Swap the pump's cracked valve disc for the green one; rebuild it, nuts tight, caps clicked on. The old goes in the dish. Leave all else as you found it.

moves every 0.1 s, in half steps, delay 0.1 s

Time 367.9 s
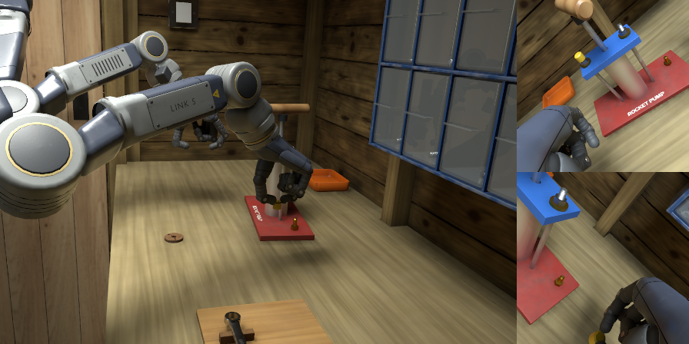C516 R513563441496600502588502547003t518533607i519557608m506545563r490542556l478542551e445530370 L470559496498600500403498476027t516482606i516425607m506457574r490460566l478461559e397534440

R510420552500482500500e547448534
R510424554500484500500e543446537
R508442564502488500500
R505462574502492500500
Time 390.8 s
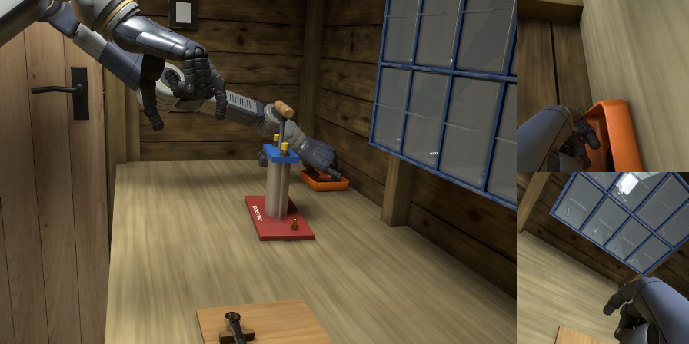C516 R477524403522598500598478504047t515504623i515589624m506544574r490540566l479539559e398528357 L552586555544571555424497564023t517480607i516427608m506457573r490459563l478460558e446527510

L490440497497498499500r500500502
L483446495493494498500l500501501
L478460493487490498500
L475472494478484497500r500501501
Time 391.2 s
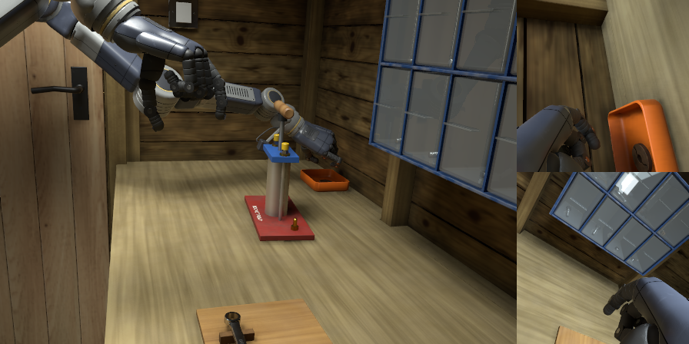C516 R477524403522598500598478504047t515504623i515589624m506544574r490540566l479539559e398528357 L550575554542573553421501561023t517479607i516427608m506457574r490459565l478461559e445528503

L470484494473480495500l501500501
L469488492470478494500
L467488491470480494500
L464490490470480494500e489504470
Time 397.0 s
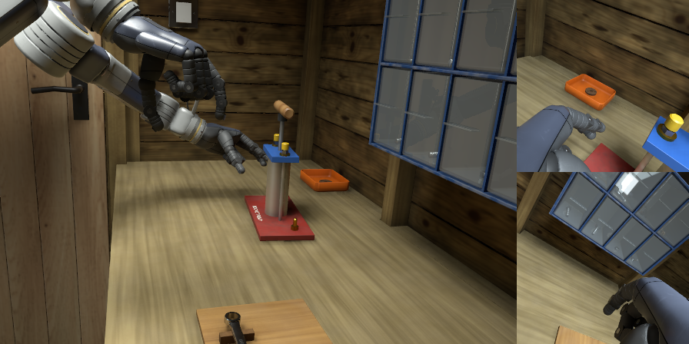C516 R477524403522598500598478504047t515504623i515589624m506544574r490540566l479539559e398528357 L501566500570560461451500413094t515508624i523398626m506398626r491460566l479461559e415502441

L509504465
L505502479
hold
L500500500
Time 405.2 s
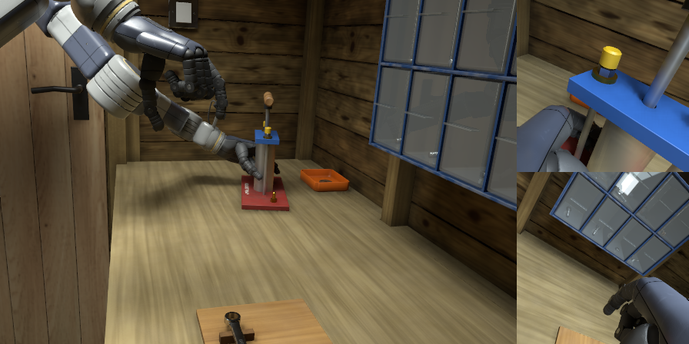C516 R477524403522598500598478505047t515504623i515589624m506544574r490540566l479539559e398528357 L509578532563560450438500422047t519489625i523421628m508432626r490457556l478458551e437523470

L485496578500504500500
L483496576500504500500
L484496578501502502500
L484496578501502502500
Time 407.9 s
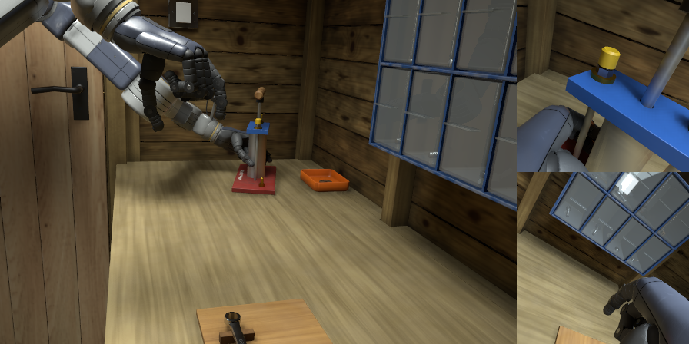C516 R477524403522598500598478504047t515504623i515589624m506544574r490540566l479539559e398528357 L505578558560559446432501426046t517488625i522420628m504432626r490457556l478458551e443529495

hold
L499498498
Lt501475496i500502500m501514495
Lt500496500i500501500m500503499
Lt500501500i500499500m500499500
Lt500502500i500497501m499498500
Lt500502499i500496501m499497500
Lt500506499i500493500m500492499r500501501l500501501
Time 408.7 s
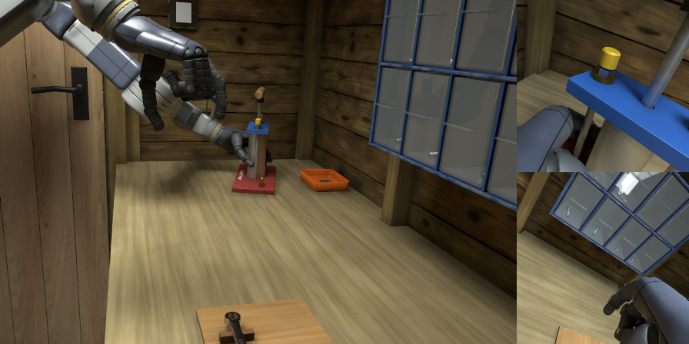C516 R477524403522598500598478504047t515504623i515589624m506544574r490540566l479539559e398528357 L505578558559559446432501426053t517491625i522417628m504429626r490457556l478458551e443529495

Lt499515498i501484497m501476499r500501502l500501504
Lt499519499i502479495m501471499r500502506l500501503
Lt498513500i502480495m501478500r500501504l501501506
Lt499504501i501492498m501490500r500502504
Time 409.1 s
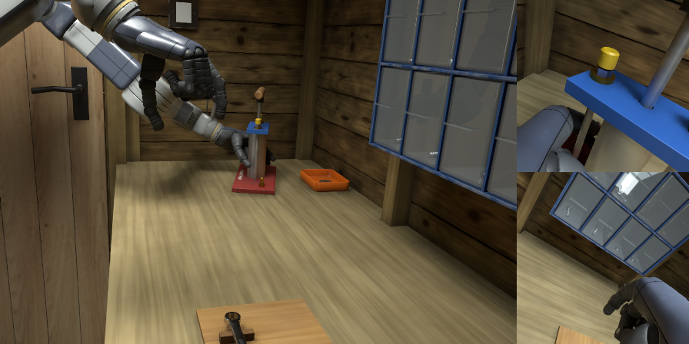C516 R477524403522598500598478504047t515504623i515589624m506544574r490540566l479539559e398528357 L505578557559560446432500426091t516508624i523398625m505404625r490459560l478460554e443529495

Lr500502503
Lr500501503l500500502
L497500503
L498498511500498500500r500500502
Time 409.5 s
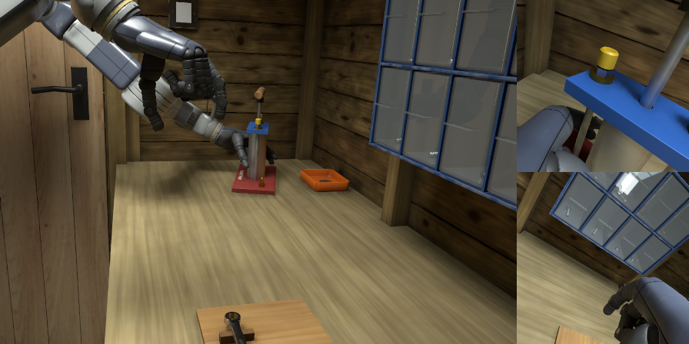C516 R477524403522598500598478504047t515504623i515589624m506544574r490540566l479539559e398528357 L505578558559560446432501426096t515508624i523394624m506399626r490461564l479460559e443529495

L493490522501498502500r500500502l500501501
L476472532
L455458535i500502501r500499501
L446456528500498500500i500504501
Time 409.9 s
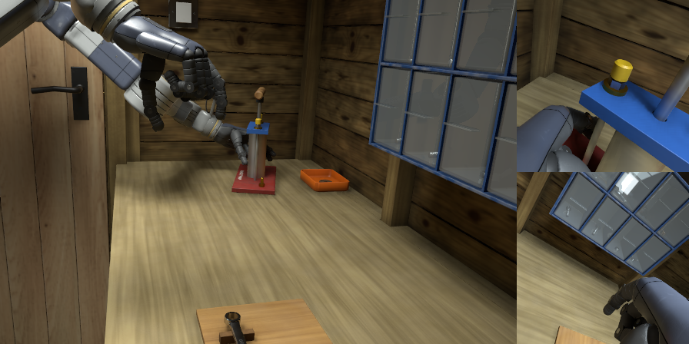C516 R477524403522598500598478504047t515504623i515589624m506544574r490540566l479539559e398528357 L501574563559561447433500426096t515508624i523394624m506399626r490461566l478461560e444529499

L440464511500496500500i500504501e501498497
L431472487499494498500e495500474
L425478470499492498500e487504458
L422482462500490500500e484506450
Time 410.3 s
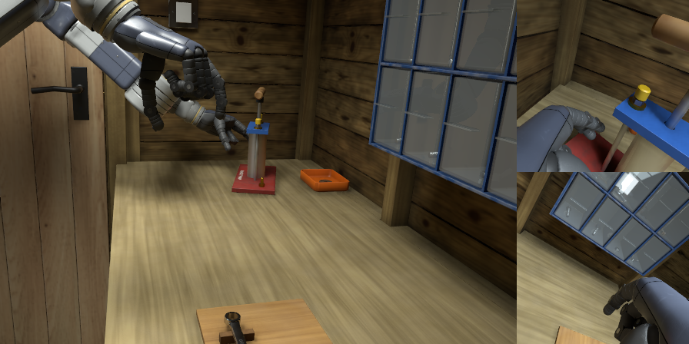C516 R477524403522598500598478504047t515504623i515589624m506544574r490540566l479539559e398528357 L488567563562560449436500423094t515508624i523398625m506399626r490460566l478461560e443529494

L422484460500490500500e484502450
L422484460498490501500e486498456
L424484461498490501500e488496462
L432486465500492500500e491496469
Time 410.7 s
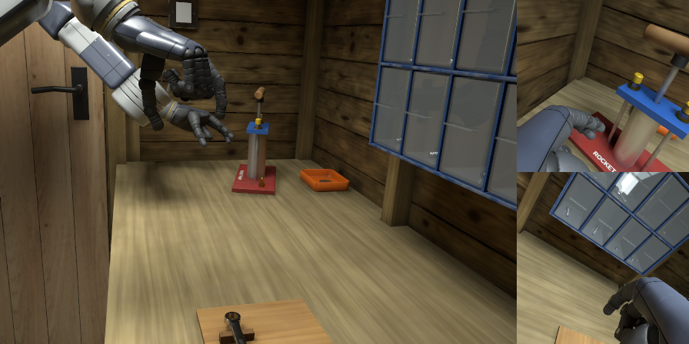C516 R477524403522598500598478504047t515504623i515589624m506544574r490540566l479539559e398528357 L471564555566560455443500418094t515508624i523398625m506399626r490460566l478461560e440529484

L445490471499494498500e494494479
L463492481
L479496489500498500500
hold
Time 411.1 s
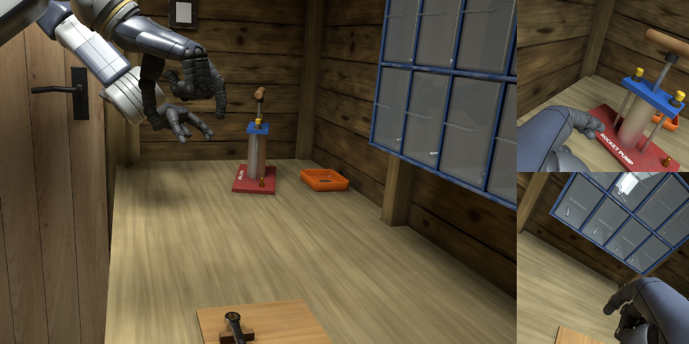C516 R477524403522598500598478504047t515504623i515589624m506544574r490540566l479539559e398528357 L461562550568560458447501415094t515508624i523398625m506399626r490460566l478461560e439528480

L496500499
hold
hold
hold
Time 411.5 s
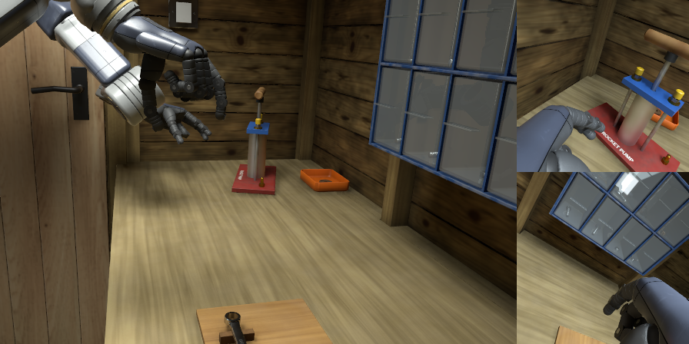C516 R477524403522598500598478504047t515504623i515589624m506544574r490540566l479539559e398528357 L460562549568560458447501415094t515508624i523398625m506399626r490460566l478461560e439528480

hold
hold
hold
hold
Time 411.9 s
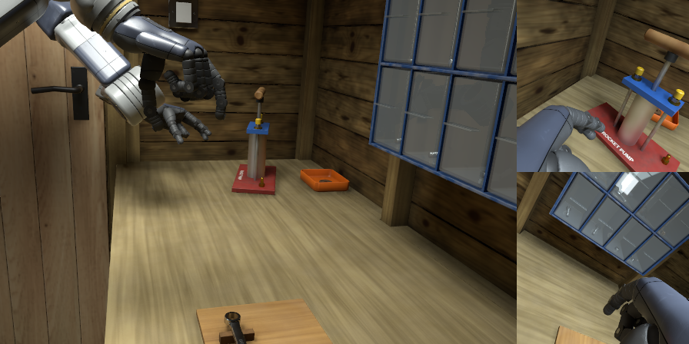C516 R477524403522598500598478504047t515504623i515589624m506544574r490540566l479539559e398528357 L460562549568560458447501415094t515508624i523398625m506399626r490460566l478461560e439528480

hold
hold
hold
hold
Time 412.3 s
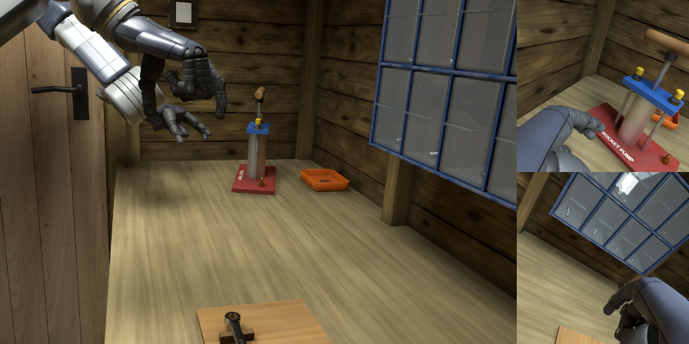C516 R477524403522598500598478504047t515504623i515589624m506544574r490540566l479539559e398528357 L460562549568560458447501415094t515508624i523398625m506399626r490460566l478461560e439528480

done
